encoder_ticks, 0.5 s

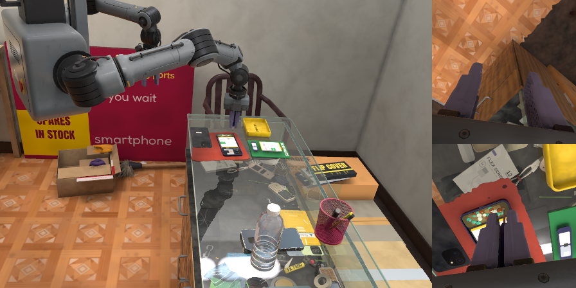R joints 108 11 -132 62 -63 33 -93, 632 -172 1019, 0 0 -100, 82 -57 0, 9. L joints 107 46 -106 107 -84 10 60, 472 251 1061, 0 0 -100, 100 0 0, 50. Torso joints 461. Base. Camera -260 -1246 1723, 52 69 -50, 82 -56 9
3272,2170,544,2751,1336,2421,991,9,3268,2571,847,3267,1095,2167,2734,50,461,0,0,2048

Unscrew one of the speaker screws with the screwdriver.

3260,2180,573,2749,1314,2396,623,0,3268,2571,847,3268,1095,2167,2734,50,461,0,0,2048
